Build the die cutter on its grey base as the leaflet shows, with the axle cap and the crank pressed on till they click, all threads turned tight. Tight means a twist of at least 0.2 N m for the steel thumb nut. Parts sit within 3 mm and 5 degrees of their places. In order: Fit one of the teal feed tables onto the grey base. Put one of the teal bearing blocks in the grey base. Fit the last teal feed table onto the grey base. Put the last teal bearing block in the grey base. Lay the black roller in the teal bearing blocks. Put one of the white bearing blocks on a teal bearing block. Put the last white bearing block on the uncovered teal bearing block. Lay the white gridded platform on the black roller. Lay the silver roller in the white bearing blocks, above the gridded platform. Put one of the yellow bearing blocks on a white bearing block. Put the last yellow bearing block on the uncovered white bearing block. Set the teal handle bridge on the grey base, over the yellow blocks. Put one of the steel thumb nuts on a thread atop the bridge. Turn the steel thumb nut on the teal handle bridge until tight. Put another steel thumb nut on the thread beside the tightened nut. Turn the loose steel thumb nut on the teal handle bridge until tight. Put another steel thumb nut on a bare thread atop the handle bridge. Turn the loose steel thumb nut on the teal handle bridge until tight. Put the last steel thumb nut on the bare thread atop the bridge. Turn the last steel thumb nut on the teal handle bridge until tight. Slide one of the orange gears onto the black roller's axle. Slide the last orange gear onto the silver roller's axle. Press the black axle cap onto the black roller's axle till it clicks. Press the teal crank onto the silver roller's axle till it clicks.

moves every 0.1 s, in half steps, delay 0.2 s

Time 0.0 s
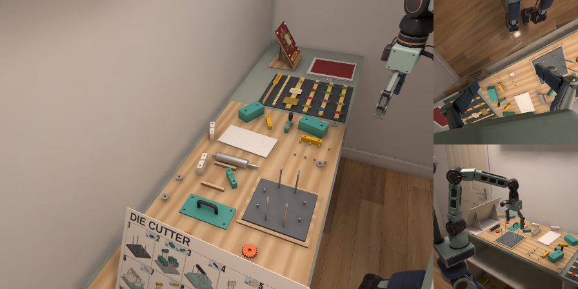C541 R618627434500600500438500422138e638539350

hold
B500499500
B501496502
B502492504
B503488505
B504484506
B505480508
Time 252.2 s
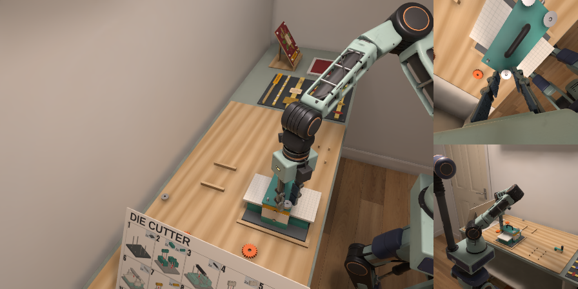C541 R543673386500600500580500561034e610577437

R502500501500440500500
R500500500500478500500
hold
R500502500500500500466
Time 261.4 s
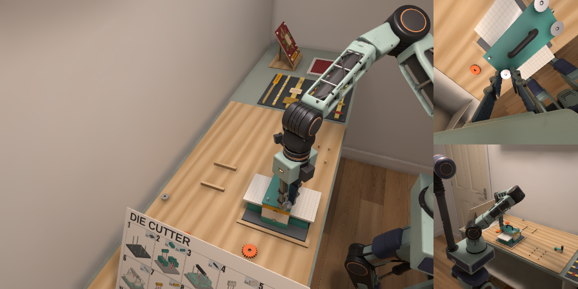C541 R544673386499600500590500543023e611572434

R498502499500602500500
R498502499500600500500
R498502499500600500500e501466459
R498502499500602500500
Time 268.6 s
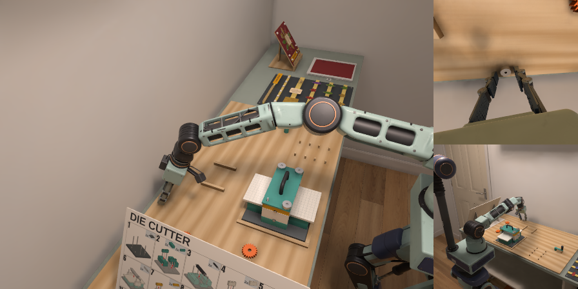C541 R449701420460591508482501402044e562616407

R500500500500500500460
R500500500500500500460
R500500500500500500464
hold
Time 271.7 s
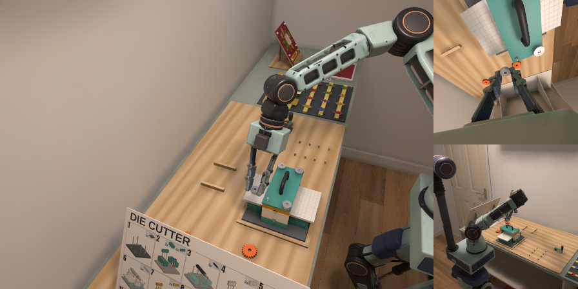C541 R526665395480592467586501450025e623579443

R509520496
R503516499500498500500
hold
R498502499500500500500
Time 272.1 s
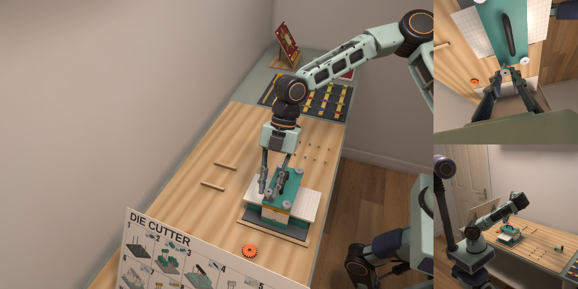C541 R531668393482591464590500457025e624582445

R500500500
hold
R500500500
R500504500
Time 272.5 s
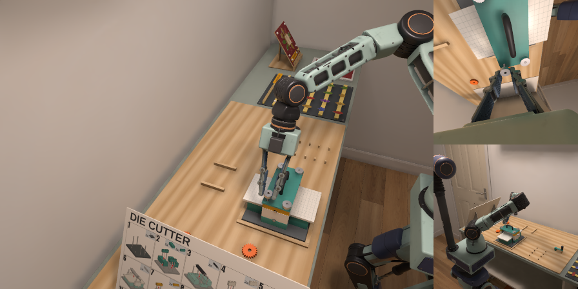C541 R531668393482591464590501457025e624582445

R500508500
R500510500
R500508500
R500508500
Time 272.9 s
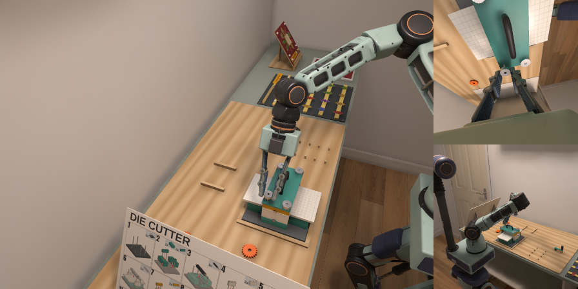C541 R531670393482591464590500457025e624582445

R500510500
R500512500
R500512500
hold
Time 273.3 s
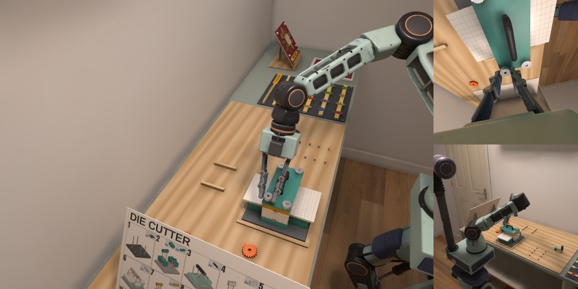C541 R531672393482591464590501457025e623583446

hold
R500504500500500500510
R500504500500500500509
hold
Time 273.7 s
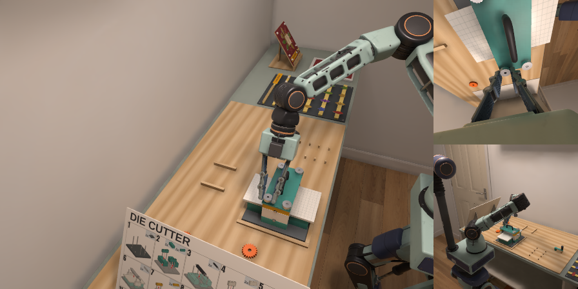C541 R531672393482591464590501457026e623583446

hold
R500500500504500498500
R500500500513500494500
R498502499522500490500
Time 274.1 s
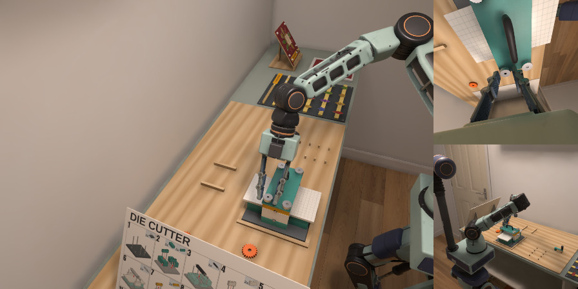C541 R531673393483592464590500457034e623583445

R499502497526500487500
R499502497529500487500
R498502499530500485500
R498500499529500487500
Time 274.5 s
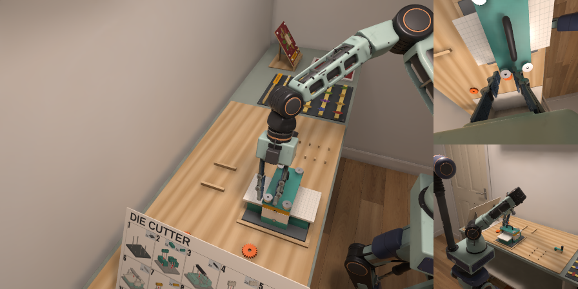C541 R531673392491598482590500457034e614574436

R498500499525500489500e461482461
R500500500517500494500
hold
hold
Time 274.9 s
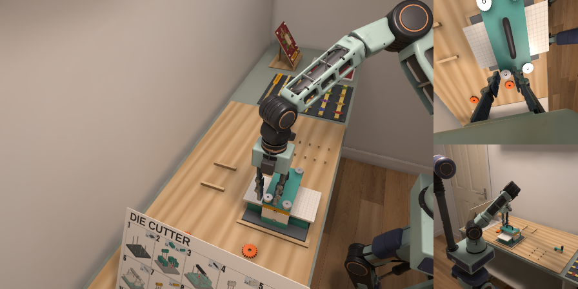C541 R531673392499600500590500457034e605569427

hold
R499500497500500500466
hold
R500500500
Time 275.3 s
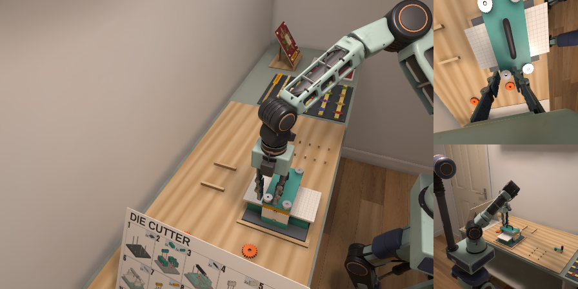C541 R531673392499600500590501457031e605569426

hold
hold
hold
hold
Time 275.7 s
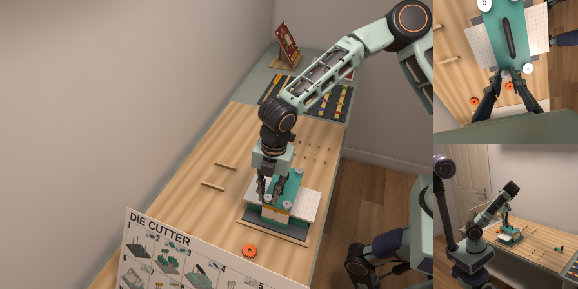C541 R531673392499600500590501457024e605569426

hold
R500500500500544500500
R500500500500590500500
R500502500501604498500e498470464
R500502500501606498500
R500502500500606500500
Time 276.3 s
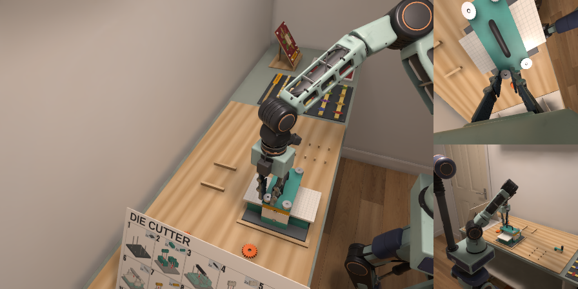C541 R531673392499600500565501424024e604564421

R502502501500606500500e501476463
R501502498500608500500
R501502498500606500500
R501502498500606500500e495480465
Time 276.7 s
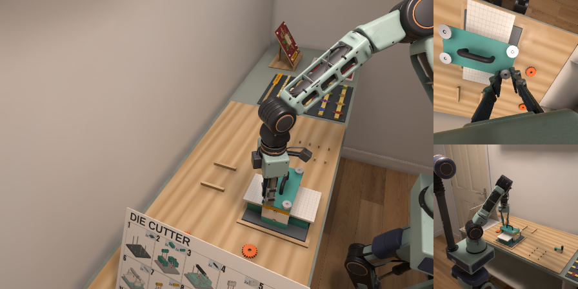C541 R531673392500600500490500400024e604559412

R501502498500606500500
R501502498500606500500
R501502498500606500500
R501502498500606500500e497490470
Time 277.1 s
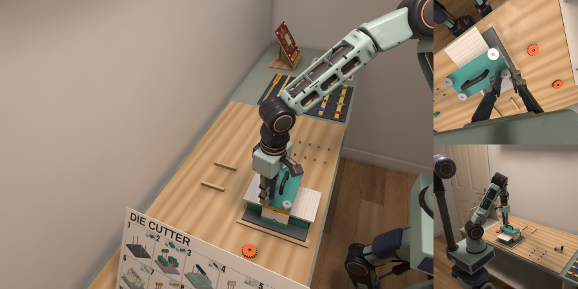C541 R531673393500600500421500438024e603554404

R499502497500606500500
R499502497500604500500
R499504497500606500500
R499504497500606500500e495494476
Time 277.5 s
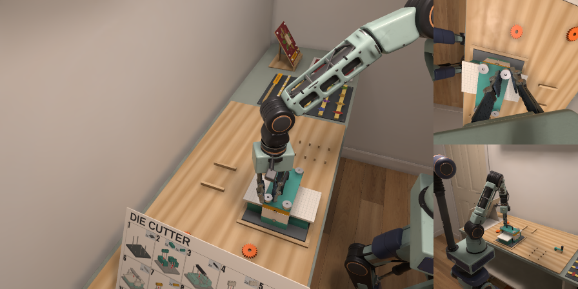C541 R531673393500600500401500513024e602552397

R499504497500598500500
R499504497500562500500
hold
hold
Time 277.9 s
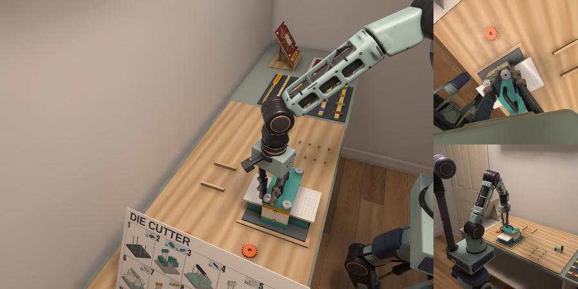C541 R531673392500600500436499577024e602551392

hold
R499504497500498500510
hold
R498502499
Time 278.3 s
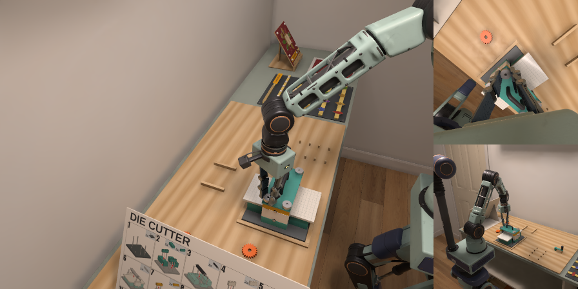C541 R531673392500600501439499579025e602551392

hold
R500500500500476500500
R500500500500432500500
R499500502500402500500
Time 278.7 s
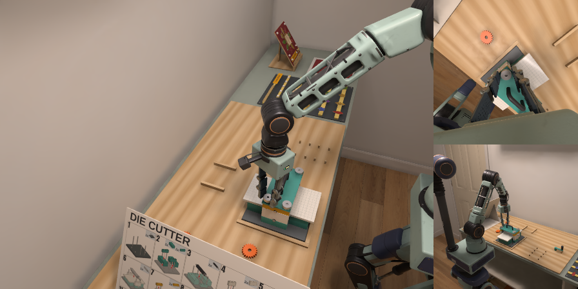C541 R531674392500600501437499578034e601551392

R499498502500392500500e505510535
R500500500498392499500
R502500501498392499500
R500500500500392500500
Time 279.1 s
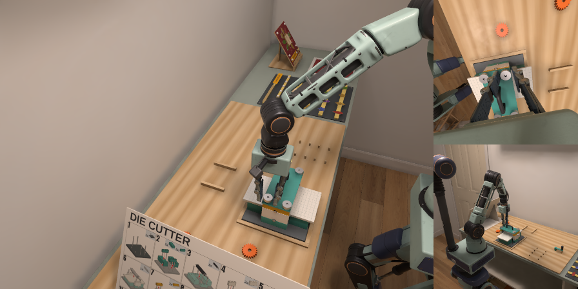C541 R531674392500600501401500517034e602553399

R500500500500392500500e505512535
R500500500500394500500
R499500502500392500500
R501500498500392500500e504520540
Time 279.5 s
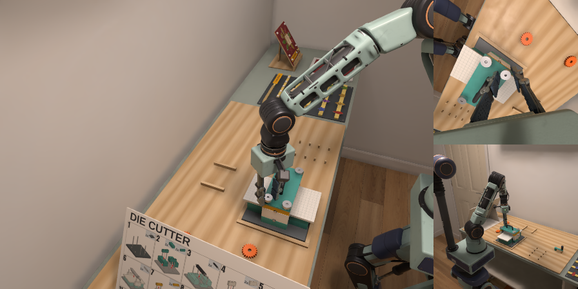C541 R531674392500600500420500440034e603555406

R500500500500392500500
R501500503498392499500
R500500500498392499500e502526543
R500500500500392500500
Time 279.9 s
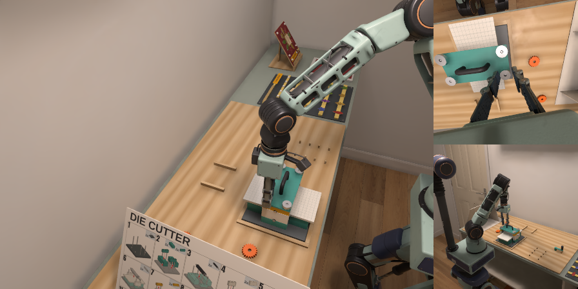C541 R531673392500600501490500401034e604560414

R500500500500394500500e502530540
R500500500500394500500
R500500500500392500500
R500500500500390500500e501536538
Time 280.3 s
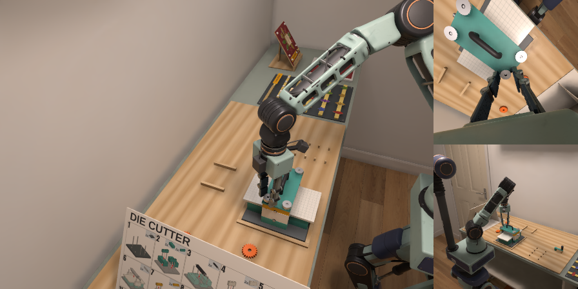C541 R531673392500600500565500424034e604566423

R500500500500392500500
R500500500500394500500e498538536
R500500500500392500500
R500500500500392500500
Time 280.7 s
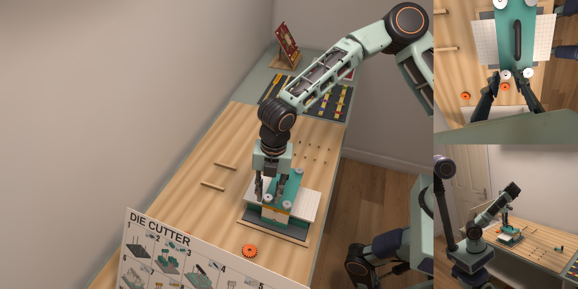C541 R531673392500600500600500495035e604574431

R500500500500392500500e498540527
R500500500500392500500
R499500502500392500500
R500500500500392500500e496538523
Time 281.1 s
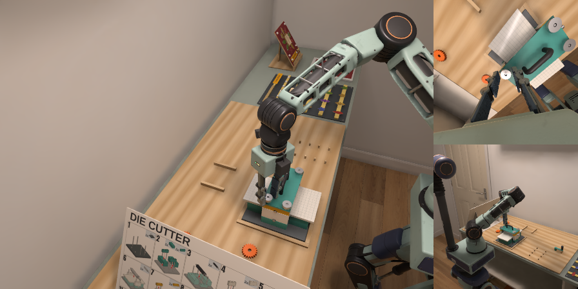C541 R531673392500600500571500570034e604582437

R501500498500392500500
R500500500500418500500
R498500499500460500500
hold
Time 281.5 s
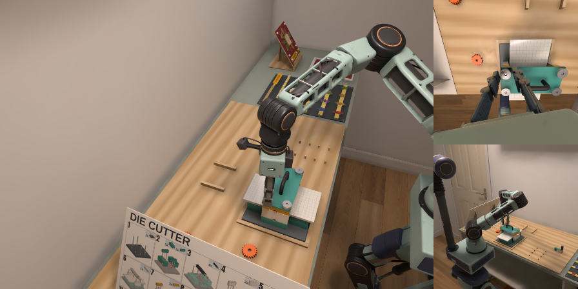C541 R531673392500600500501500600034e603589440

hold
R500500500500500500466
hold
hold
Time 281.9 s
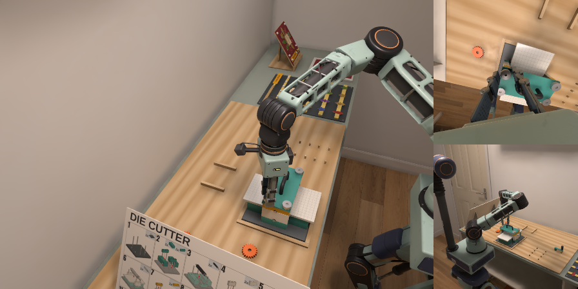C541 R531673392500600500490500600034e603590441

hold
hold
hold
R502500501500524500500e501498498
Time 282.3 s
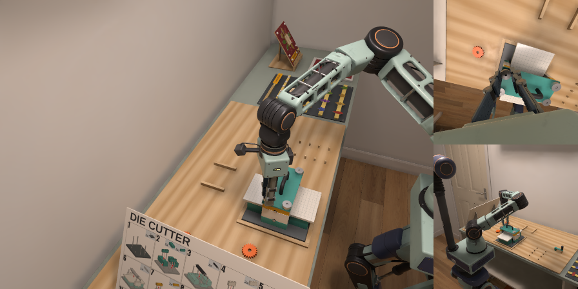C541 R531673392500600500490500600025e603590441

R502500501500566500500
R500500500500596500500
R500500500500606500500e504466481
R501500498500606500500
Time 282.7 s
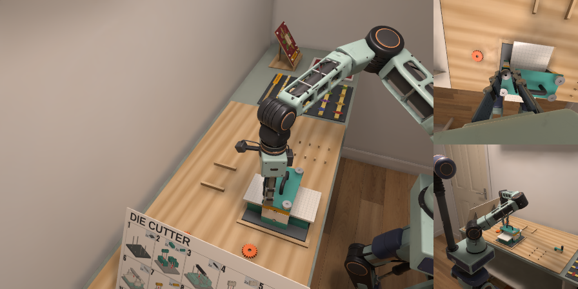C541 R531673392500600500522500598025e603586439

R501502498500604500500e503466479
R501502498500606500500
R501502498500604500500
R501502498500604500500e502466473
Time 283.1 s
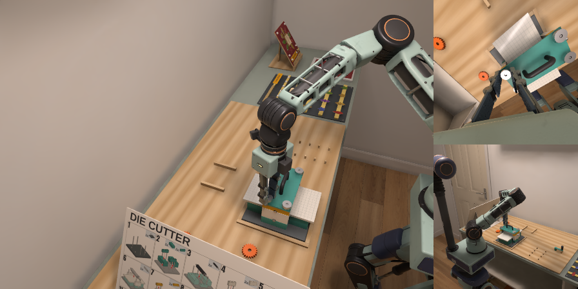C541 R531673392500600500586500552025e604578434

R499502497500606500500
R499502497500606500500
R499502497500604500500e500468468
R499502497500606500500
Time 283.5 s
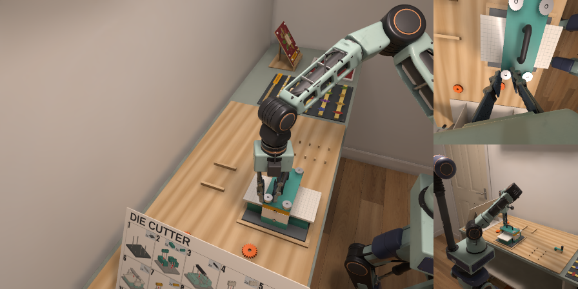C541 R531673392500600500597500475025e605570427

R499502497500604500500
R499502497500606500500e498472464
R498502499500606500500
R498502499500604500500
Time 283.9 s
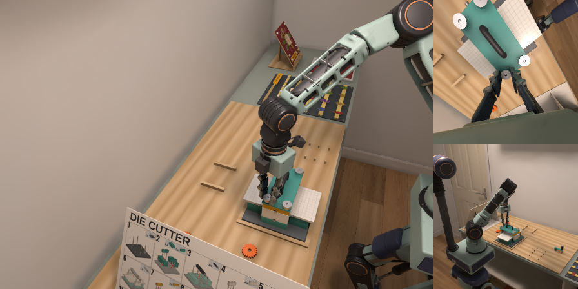C541 R531673392500600500550501414025e605563419

R498502499500606500500e496478463
R498502499500606500500
R498502499500606500500
R498502499500604500500
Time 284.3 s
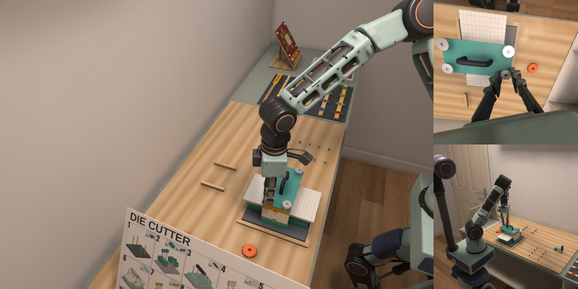C541 R531673392500600500473500404025e604558410

R498502499500604500500e495486469
R498502499500606500500
R497502501500606500500
R500502500500606500500
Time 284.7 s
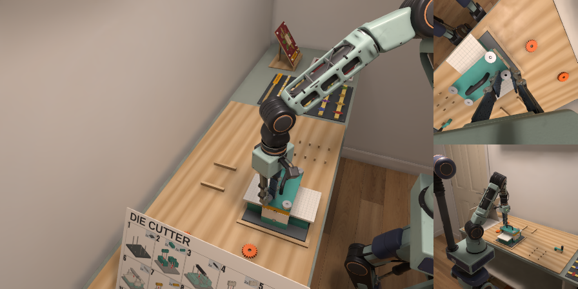C541 R531673392500600500413500451025e603554403

R500502500500604500500e497492473
R500502500500606500500
R500502500500604500500
R500504500501604498500
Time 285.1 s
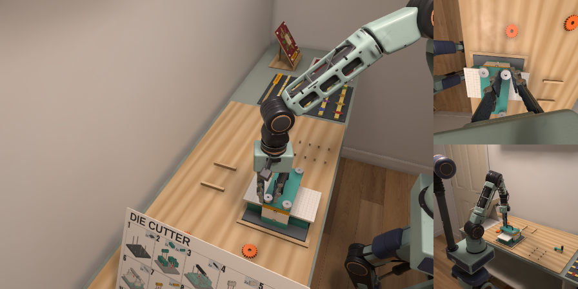C541 R531673392500600500404500528025e602552396

R500504500501606498500e494496475
R500504500501582498500
R500502500500540500500
hold
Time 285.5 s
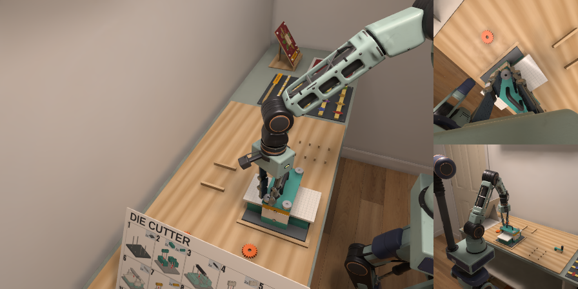C541 R531673392500600500451500587025e601551390

hold
R501502498500498500510
hold
hold
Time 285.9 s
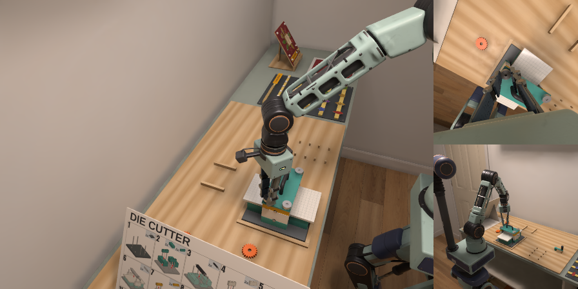C541 R531673392499600500460500592025e602550390

R499500502500500500500
R499500502500494500500
R500500500500456500500
R500500500500416500500
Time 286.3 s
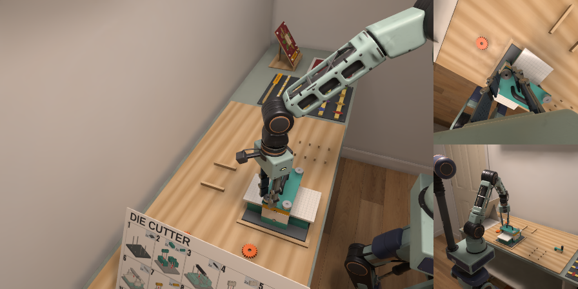C541 R531673392499600500459500591035e601551390

R502500501500398500500e503508530
R500500500500394500500
R500500500500396500500
R500500500500394500500e503510534
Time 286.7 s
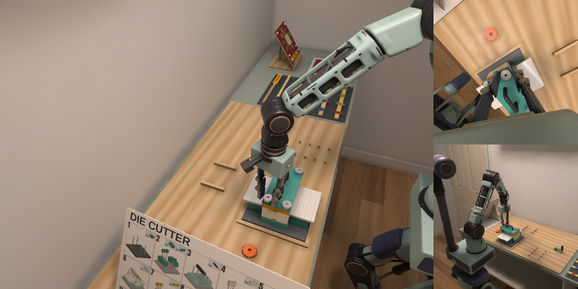C541 R531673392500600500414500551035e602552395

R500500500500394500500
R500500500500394500500
R500500500500394500500
R500500500498394499500e504516540
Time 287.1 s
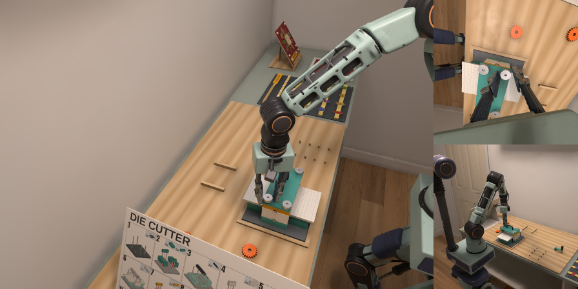C541 R531673392500600500403500474035e603554402

R500500500498396499500
R500500500500396500500
R500500500500396500500e504522540
R500500500500394500500
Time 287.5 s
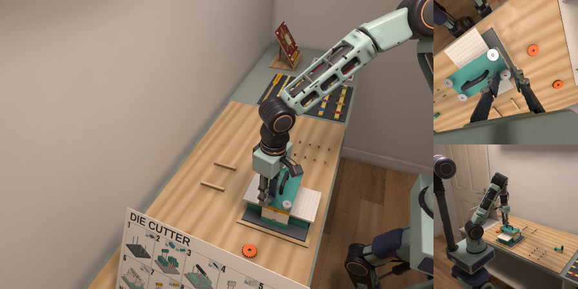C541 R531673392500600500451500413035e604557410

R499500502500394500500
R500500500500396500500e502528540
R500500500500394500500
R500500500500394500500
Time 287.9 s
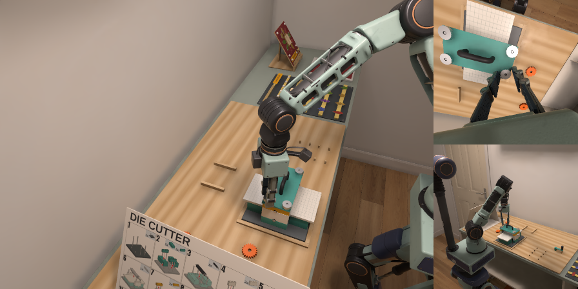C541 R531673392500600500528500404035e604563419

R501500498500394500500e500534539
R500502500500394500500
R499502502500394500500
R500500500500396500500e497536533
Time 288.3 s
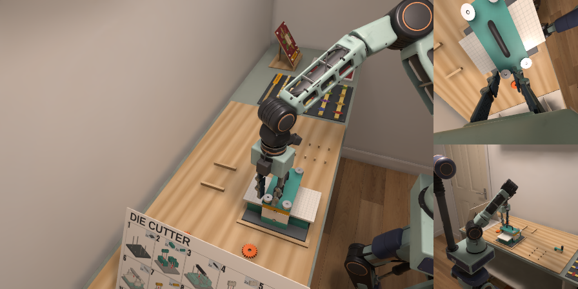C541 R531673392500600500589500453035e604570427

R500500500500394500500
R500500500500396500500
R501500498500394500500e496538526
R500500500500396500500
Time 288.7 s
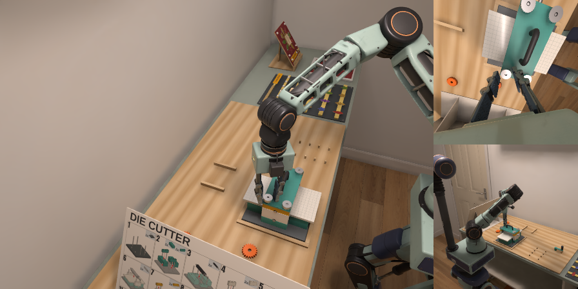C541 R531673392500600500595500531035e604577434

R499500502500396500500e497538524
R500500500500394500500
R500500500500394500500e495538520
R500500500500402500500
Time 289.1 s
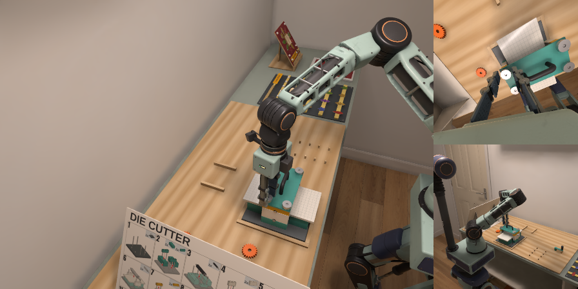C541 R531673392500600500545500589035e603586439

R500502500500438500500
R500500500500478500500
hold
R500500500500500500465
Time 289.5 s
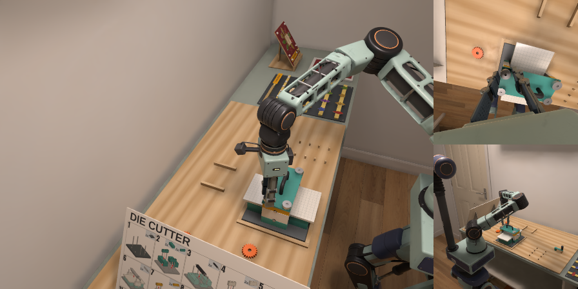C541 R531673392500600500489500599035e603590441

hold
hold
hold
hold
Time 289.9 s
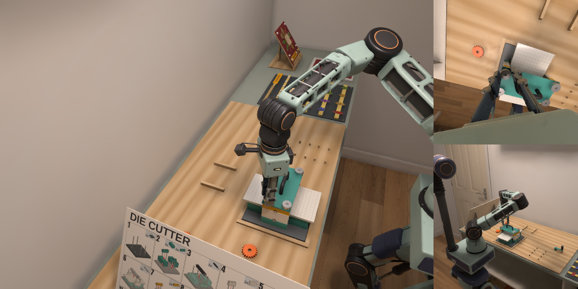C541 R531673392500600500489500599025e603590441

hold
R500500500500508500500
R500500500500544500500e501488494
R500500500500584500500
